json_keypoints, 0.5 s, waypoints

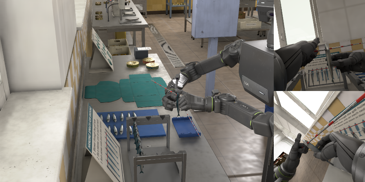R 493 -2 275, -19 98 2, 98 19 -3, 13, tips 13 27 104, 20 53 106, 6 52 105, -9 36 47, -19 35 42. L 509 28 286, 60 -60 -53, -73 -13 -67, 0, tips 45 -84 65, 19 -39 47, 4 -37 45, -10 -36 41, -24 -37 43. Base. Camera 1015 1214 890, -25 -89 -39, -96 28 -2
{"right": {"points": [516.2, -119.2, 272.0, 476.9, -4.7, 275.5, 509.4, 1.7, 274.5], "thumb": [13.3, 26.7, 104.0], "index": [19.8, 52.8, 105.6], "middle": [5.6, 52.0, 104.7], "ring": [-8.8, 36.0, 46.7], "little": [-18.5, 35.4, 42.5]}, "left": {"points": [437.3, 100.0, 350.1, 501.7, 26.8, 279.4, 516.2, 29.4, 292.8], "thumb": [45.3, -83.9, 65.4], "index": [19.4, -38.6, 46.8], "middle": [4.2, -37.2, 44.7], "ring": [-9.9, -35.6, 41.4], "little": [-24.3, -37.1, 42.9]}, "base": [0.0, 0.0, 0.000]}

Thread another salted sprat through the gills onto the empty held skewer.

{"right": {"points": [512.9, -104.2, 271.6, 480.2, 11.6, 274.4, 499.8, 15.4, 273.8], "thumb": [13.3, 36.7, 101.0], "index": [18.8, 45.8, 103.6], "middle": [5.3, 47.2, 102.8], "ring": [-9.1, 35.5, 46.5], "little": [-18.2, 35.4, 42.4]}, "left": {"points": [437.2, 99.7, 350.2, 501.5, 26.5, 279.5, 516.1, 29.0, 292.9], "thumb": [45.6, -83.7, 65.6], "index": [19.8, -39.6, 46.1], "middle": [4.2, -38.4, 44.1], "ring": [-10.0, -36.8, 40.9], "little": [-24.3, -37.1, 42.8]}, "base": [0.0, -0.1, 0.000]}
